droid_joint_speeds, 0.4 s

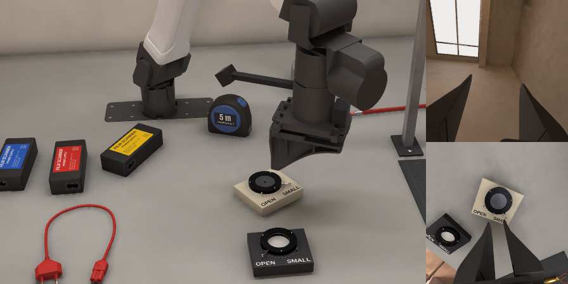R joints 37 26 83 73 90 -31, 342 -114 75, -4 -3 -100, -93 37 2, 20. L joints -2 -24 62 53 94 -4, 322 323 525, 99 10 -3, -10 99 7, 75. Camera 1188 -216 670, -83 1 -55, 3 100 -4

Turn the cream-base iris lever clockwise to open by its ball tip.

[0.01, 0.01, 0.05, -0.09, 0.00, -0.13, 0.73, 0.00, 0.00, 0.00, 0.00, 0.00, 0.00, 0.00]
